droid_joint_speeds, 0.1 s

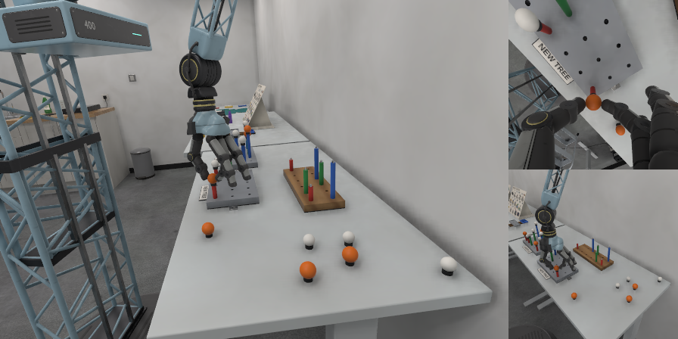R joints 1 64 8 139 28 -26 1, 384 28 98, 0 -8 -100, 91 -41 3, 27, tips 0 -26 174, 30 98 175, 0 24 177, -30 94 176. Torso joints 844. Camera 635 -721 364, -16 93 -32, 99 14 -8

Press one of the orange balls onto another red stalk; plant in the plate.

[-0.03, -0.25, -0.03, 0.12, 0.05, 0.13, -0.02, 0.73, 0.000, -0.012, 0.006, 0.000, 0.048, -0.032, 0.000, 0.010, 0.004, 0.000, 0.061, -0.037, -0.001]
